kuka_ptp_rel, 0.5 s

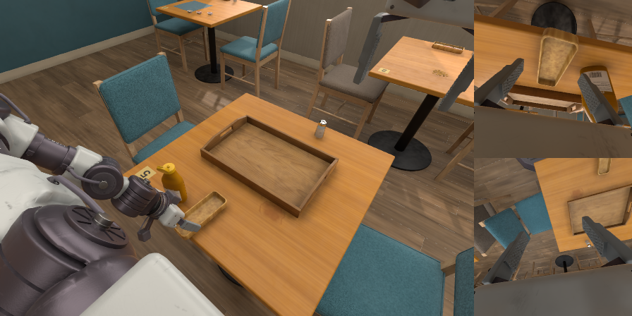R joints 151 -17 -146 65 -19 81 -162, 509 76 1304, 0 0 -100, 0 100 0, 104. L joints 26 94 -83 126 -8 -30 90, 316 427 829, 44 -3 -90, 8 100 0, 104. Torso joints 768. Camera 116 55 1481, 54 44 -72, 64 -77 0

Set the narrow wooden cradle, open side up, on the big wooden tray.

L: PTP_REL {A1 -0.19, A2 -8.07, A3 0.67, A4 -8.69, A5 -0.36, A6 0.67, A7 -0.35}
L: GRIP(84.7)
